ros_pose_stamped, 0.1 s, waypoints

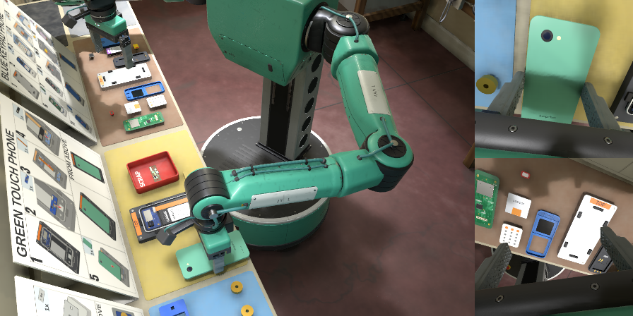R 437 -245 946, 0 0 -100, 0 -100 0, 110. L 686 306 834, -1 0 -100, -50 -87 0, 69. Base. Camera 1032 636 1680, -52 -40 -75, -61 79 1
right_pose: {position: {x: 0.4368, y: -0.2449, z: 0.9463}, orientation: {x: -1.000, y: 0.000, z: 0.001, w: 0.001}}
right_gripper: {position: 0.1100}
left_pose: {position: {x: 0.6864, y: 0.3058, z: 0.8337}, orientation: {x: 0.966, y: -0.257, z: -0.003, w: 0.001}}
left_gripper: {position: 0.0693}
base: {forward: 0.0000, left: 0.0000, turn_left: 0.000}

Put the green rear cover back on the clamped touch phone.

right_pose: {position: {x: 0.4366, y: -0.2454, z: 0.9462}, orientation: {x: -1.000, y: 0.000, z: 0.000, w: 0.001}}
left_pose: {position: {x: 0.6865, y: 0.3059, z: 0.8486}, orientation: {x: 0.966, y: -0.259, z: -0.001, w: -0.001}}
left_gripper: {position: 0.0624}
base: {forward: 0.0003, left: 0.0002, turn_left: 0.000}
